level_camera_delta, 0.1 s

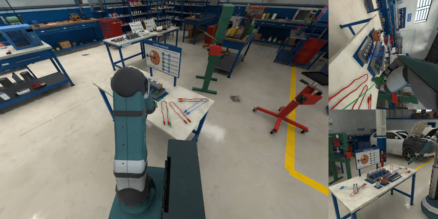R -71 626 678, 45 77 46, -54 -18 82, 5, tips 15 33 124, 15 61 125, 7 45 62. Base. Head -85 45. Camera 1628, 0 71 71, 100 0 0

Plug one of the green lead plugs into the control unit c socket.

R500500500500500500495t501513496i502488496m500500500 B561498454 E499500
